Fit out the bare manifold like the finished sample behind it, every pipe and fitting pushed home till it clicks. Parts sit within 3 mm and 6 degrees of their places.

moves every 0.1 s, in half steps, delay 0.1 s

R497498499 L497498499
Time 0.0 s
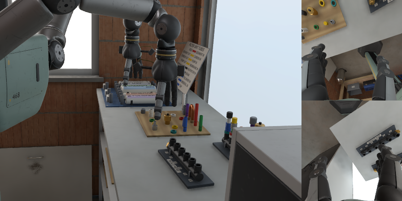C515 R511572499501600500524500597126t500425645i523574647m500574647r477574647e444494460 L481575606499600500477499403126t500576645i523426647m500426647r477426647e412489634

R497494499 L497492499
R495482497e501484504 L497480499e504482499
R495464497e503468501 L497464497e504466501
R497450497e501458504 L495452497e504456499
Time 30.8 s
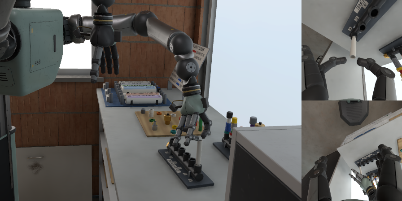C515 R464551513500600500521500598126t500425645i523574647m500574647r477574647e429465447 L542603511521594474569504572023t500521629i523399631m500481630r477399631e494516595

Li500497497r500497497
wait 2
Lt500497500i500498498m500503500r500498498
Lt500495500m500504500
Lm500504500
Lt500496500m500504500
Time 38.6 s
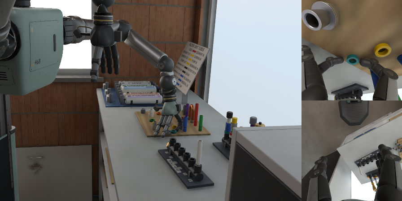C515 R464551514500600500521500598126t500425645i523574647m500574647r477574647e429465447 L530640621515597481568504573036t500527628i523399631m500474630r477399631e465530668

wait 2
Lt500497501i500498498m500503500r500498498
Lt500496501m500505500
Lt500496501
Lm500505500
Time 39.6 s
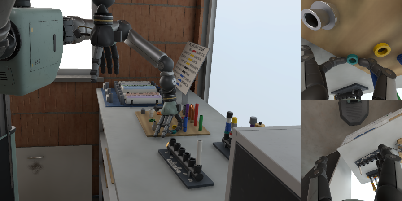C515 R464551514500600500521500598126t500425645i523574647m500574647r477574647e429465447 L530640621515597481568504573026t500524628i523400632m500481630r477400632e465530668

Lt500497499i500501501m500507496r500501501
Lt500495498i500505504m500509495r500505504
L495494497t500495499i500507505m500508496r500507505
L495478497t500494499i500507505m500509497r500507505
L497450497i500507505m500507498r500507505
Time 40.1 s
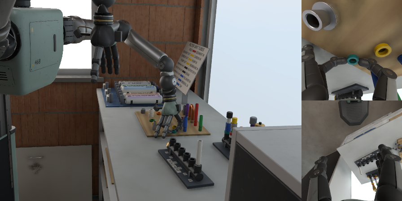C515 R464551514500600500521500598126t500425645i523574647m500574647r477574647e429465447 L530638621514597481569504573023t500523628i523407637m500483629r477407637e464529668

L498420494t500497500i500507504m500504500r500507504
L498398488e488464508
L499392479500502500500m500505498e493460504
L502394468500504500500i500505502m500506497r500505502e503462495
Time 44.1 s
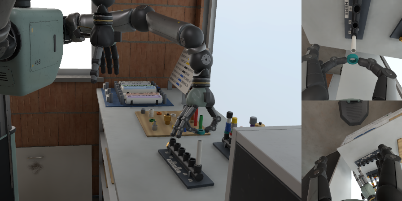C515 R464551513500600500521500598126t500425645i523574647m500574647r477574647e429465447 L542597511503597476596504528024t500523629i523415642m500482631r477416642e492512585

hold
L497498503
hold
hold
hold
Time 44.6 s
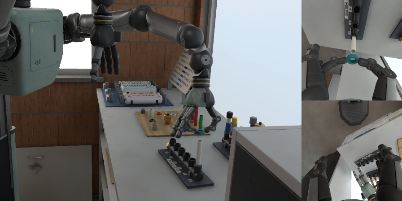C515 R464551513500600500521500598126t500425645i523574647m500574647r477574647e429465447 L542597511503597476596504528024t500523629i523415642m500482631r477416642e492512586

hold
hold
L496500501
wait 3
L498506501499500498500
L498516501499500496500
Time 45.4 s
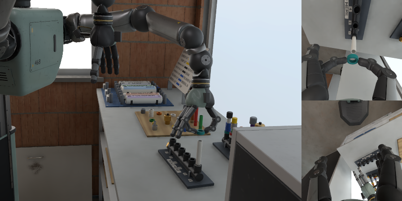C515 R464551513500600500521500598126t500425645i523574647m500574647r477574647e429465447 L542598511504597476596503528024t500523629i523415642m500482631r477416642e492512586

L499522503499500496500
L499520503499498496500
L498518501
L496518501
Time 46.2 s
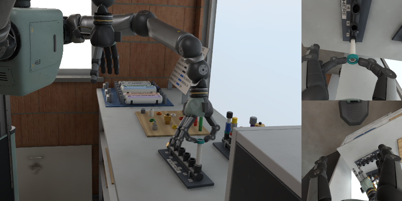C515 R464551513500600500521500598126t500425645i523574647m500574647r477574647e429465447 L542606511506597475596501528024t500523629i523415642m500482631r477416642e493516587

L496498501
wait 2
L498512501
L498528501
L496542501
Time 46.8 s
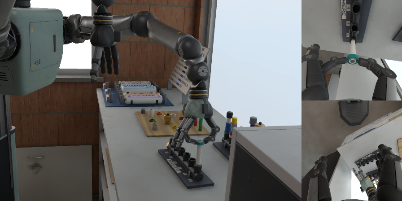C515 R464551513500600500521500598126t500425645i523574647m500574647r477574647e429465447 L542609511506597475596502528024t500523629i523415642m500482631r477416642e493518587

L499550503
L497554503
L496548501
L497540503
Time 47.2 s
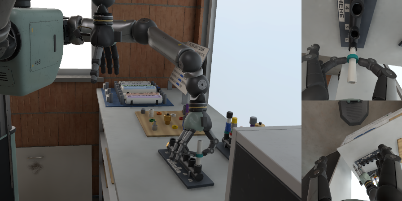C515 R464551513500600500521500598126t500425645i523574647m500574647r477574647e429465447 L542620511506597475596502528024t500523629i523415642m500482631r477416642e493525585

L499528503
L498518501
L496514501
hold
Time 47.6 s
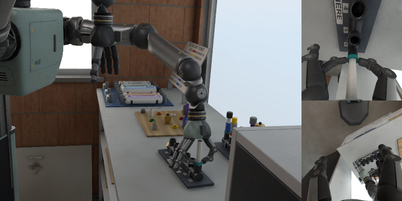C515 R464551513500600500521500598126t500425645i523574647m500574647r477574647e429465447 L542625511506597475596501528024t500523629i523415642m500482631r477416642e493528584

hold
L499500503r500501501
Li500501500m500504499r500502501
Lt500498499m500503499r500501501
L496498501t500499500i500499500m500501500r500500499
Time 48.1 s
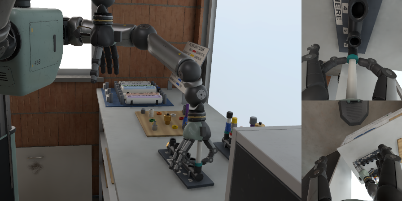C515 R464551513500600500521500598126t500425645i523574647m500574647r477574647e429465447 L542626511506597475596501528024t500523628i523416642m500482630r477417643e493529584

L496494501t500501500i500499500m500499500r500499499
hold
Lt500501500
Lt500501500m500499500
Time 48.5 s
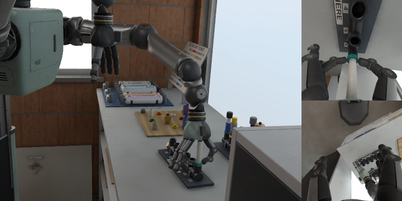C515 R464551513500600500521500598126t500425645i523574647m500574647r477574647e429465447 L542625511506597475596501528026t500524629i523415642m500481631r477416642e493528584

L499494503t500504500m500497500
L499482503t500507501i500494496m500492500r500493497
L499464503t500504500i500490493m500494500r500490494
L497434505t500501500i500489492r500487491
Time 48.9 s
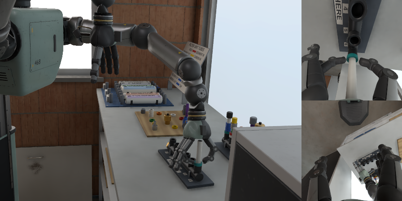C515 R464551513500600500521500598126t500425645i523574647m500574647r477574647e429465447 L542623511506597475596501528035t500529629i523413641m500476631r477412640e493526585

L497408509i500488491r500490492e498438513
L497398522500494500500i500491493r500491493e497432524
L497396537501486502500i500494495e497442537
L498406558501478502500
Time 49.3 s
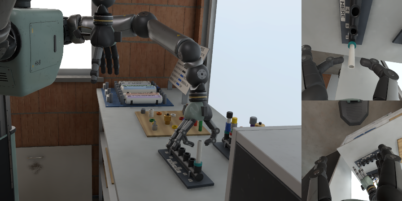C515 R464551513500600500521500598126t500425645i523574647m500574647r477574647e429465447 L542603515507597475595501532037t500529629i523400631m500474631r477399631e493512593

L500426576501470504500r500499499
L502450588499464504500i500499499
L502474594499462503500
L501494592501462502500
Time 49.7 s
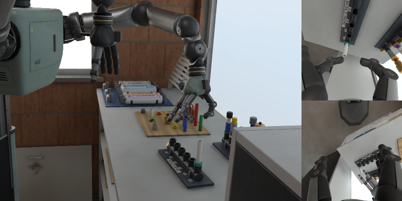C515 R464551513500600500521500598126t500425645i523574647m500574647r477574647e429465447 L543590531511597477585503553037t500528629i523398629m500474631r477398629e492507610

L500504589501462504500
L500508582499462504500
L500508578499462503500e488506554
L499508578501460502500
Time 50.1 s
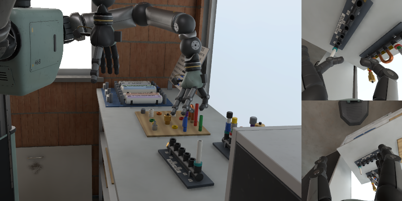C515 R464551514500600500521500598126t500425645i523574647m500574647r477574647e429465447 L544590550515597480566505575037t500528629i523398629m500474631r477398629e489509625

L499506574501462502500
L499508572501462504500
L500508570499462504500
R497500499 L500506570499462503500
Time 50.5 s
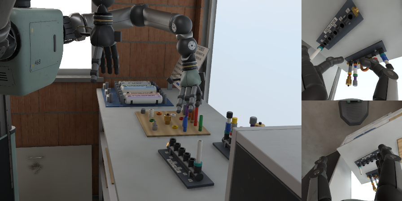C515 R464551514500600500521500598126t500425645i523574647m500574647r477574647e429465447 L544593567518597486541506591037t500528629i523398629m500474631r477398629e486511636

L500506570501462502500e483494533
L499506568501462502500e483484527
L500506570501462502500e484494528
L498508570501462504500e485508530
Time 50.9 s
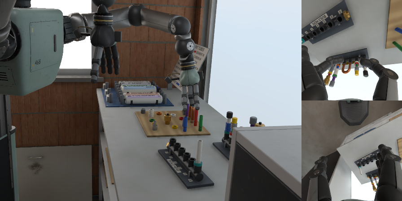C515 R464551514500600500521500598126t500425645i523574647m500574647r477574647e429465447 L545594582520598491513507599037t500528629i523398629m500474631r477398629e482510644

L500508571501462504500e486512528
L502506569499462503500e485500524
L499506572499462503500e482490523
L497506575501462502500e482492523
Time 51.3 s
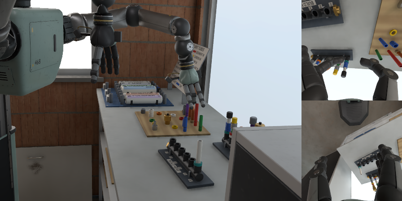C515 R464551514500600500521500598126t500425645i523574647m500574647r477574647e429465447 L545596598519598496483507598037t500528629i523398629m500474631r477398629e478510651

L499506574501462502500
L500506578501462502500
L502508582501462502500
L500512584501462502500
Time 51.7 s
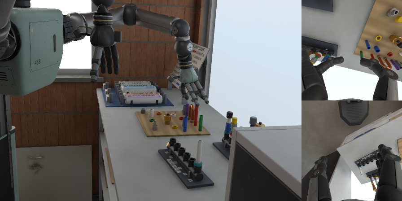C515 R464551514500600500521500598126t500425645i523574647m500574647r477574647e429465447 L545598616518598501456507589037t500528629i523398629m500474631r477398629e474512657

L499520587501462502500
L498534589501462504500
L499548585501464502500
L500568571501468502500e501528504
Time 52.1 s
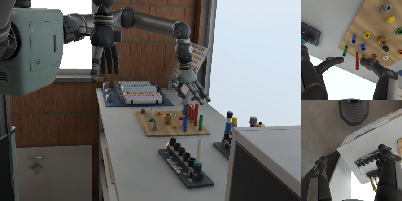C515 R464551514500600500521500598126t500425645i523574647m500574647r477574647e429465447 L546605635514599506432505573037t500528629i523398629m500474631r477398629e471517661

L500576551501476502500
L499570530500486500500
L497560516
L497538505
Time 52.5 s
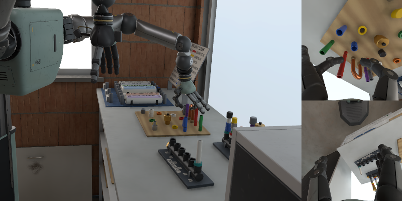C515 R464551514500600500521500598126t500425645i523574647m500574647r477574647e429465447 L546621645512599508421505561037t500528629i523398629m500474631r477398629e472523661

L496522499
hold
L497500499
hold
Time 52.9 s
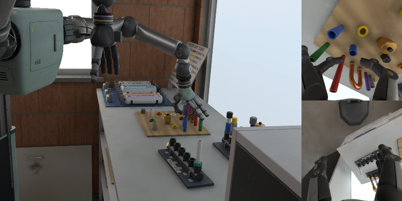C515 R464551514500600500521500598126t500425645i523574647m500574647r477574647e429465447 L546626646512599508421505562037t500528629i523398629m500474631r477398629e472525661

hold
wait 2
L497496497
L496496495
hold
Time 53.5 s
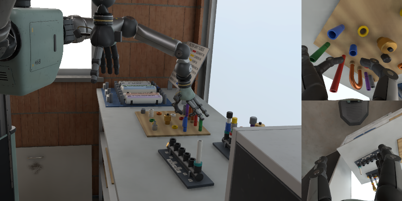C515 R464551514500600500521500598126t500425645i523574647m500574647r477574647e429465447 L546626645513599508422505562037t500528629i523398629m500474631r477398629e472525661

hold
hold
L497498499
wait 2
L497510499t500498500m500502499
L498522501i500501501m500503499
L498532501502500499500t500496499i500504503m500506498r500504503
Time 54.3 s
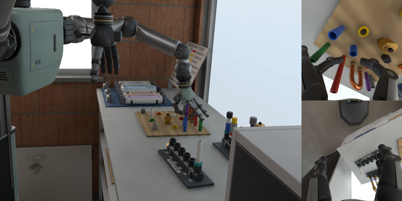C515 R464551514500600500521500598126t500425645i523574647m500574647r477574647e429465447 L546628646512599508421505562036t500528629i523398629m500475631r477398629e473526660

L497536499t500500501i500499500m500501500r500499500
L497530499t500499501m500499501r500499499
L497518499
L497506499500500500500
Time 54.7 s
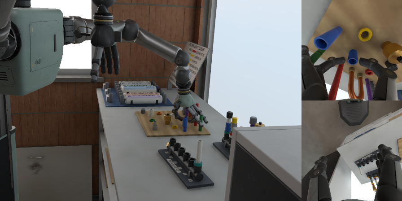C515 R464551514500600500521500598126t500425645i523574647m500574647r477574647e429465447 L546635646512599509421504562032t500526629i523397629m500477630r477398630e474529659

hold
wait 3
Lt500496500m500504500
Lt500495500m500505500
Lm500505500
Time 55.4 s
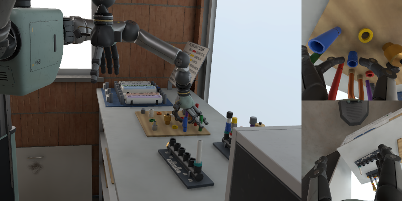C515 R464551514500600500521500598126t500425645i523574647m500574647r477574647e429465447 L546635646512599509421504562031t500525630i523397629m500477631r477398629e474529659

Lt500496500m500505500
Lt500497499m500505500
Lt500497499m500505500
Lt500501499m500501499
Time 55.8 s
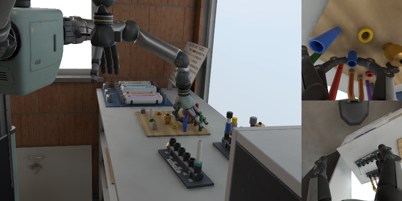C515 R464551514500600500521500598126t500425645i523574647m500574647r477574647e429465447 L546635646512599509421504562021t500521630i523397629m500483631r477398629e474529659

Lt500499498i500502502m500505497r500502502
Lt500496497i500506505m500509495r500505504
Lt500493496i500506505m500511494r500506505
L497490499i500506505r500506505
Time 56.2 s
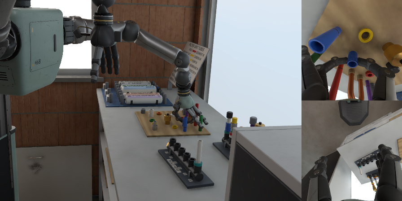C515 R464551514500600500521500598126t500425645i523574647m500574647r477574647e429465447 L546635646512599509421504562018t500520628i523400632m500485630r477401632e474529659

L497474499t500492497i500506505m500511495r500506505
L497450497i500506505r500507505
L497422492i500507505r500507504
L498402486r500507504
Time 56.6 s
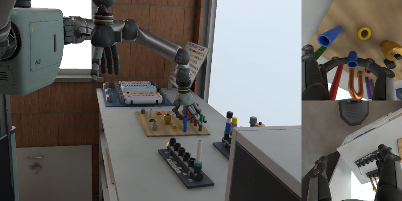C515 R464551514500600500521500598126t500425645i523574647m500574647r477574647e429465447 L546630646512599509421504562017t500520628i523406636m500485630r477407637e473527660

L497394478500504500500r500507504e497454499
L496396463500510500500i500503502r500507504
L495402447500516500500i500504502r500507504e506452485
L496416432501522502500i500503502r500507503e513452475
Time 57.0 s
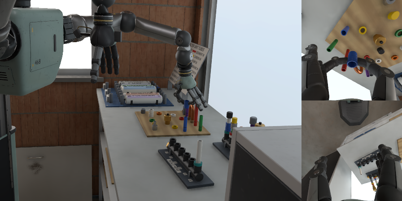C515 R464551514500600500521500598126t500425645i523574647m500574647r477574647e429465447 L546608641513599508424505565017t500519628i523411640m500485630r477416642e471518662

L496434417501526502500e518448465
L495454401500530500500i500503501e524452456
L494474392500532500500i500501500
L495488390500532500500
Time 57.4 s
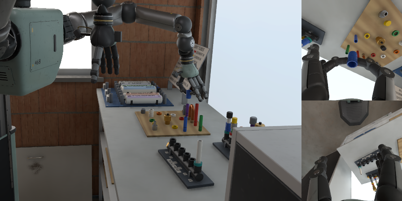C515 R464551514500600500521500598126t500425645i523574647m500574647r477574647e429465447 L546593621515599505440505580017t500519628i523416643m500485630r477423645e475506653

L495494390500534500500i500503501
L494494392500536500500e532488443
L494494392500536500500i500505502e531486439
L493494391498538501500e530490437
